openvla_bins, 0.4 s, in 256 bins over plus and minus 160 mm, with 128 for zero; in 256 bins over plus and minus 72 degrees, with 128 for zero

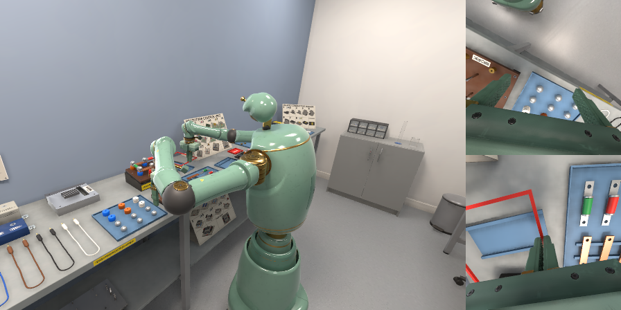R -276 32 1381, -7 93 37, 89 23 -39, 4. L -278 167 903, -7 93 37, -36 32 -88, 110. Base. Camera 627, 7 -93 -37

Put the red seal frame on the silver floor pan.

188 128 108 128 138 132 0 128 128 128 128 128 128 255 128 128 128
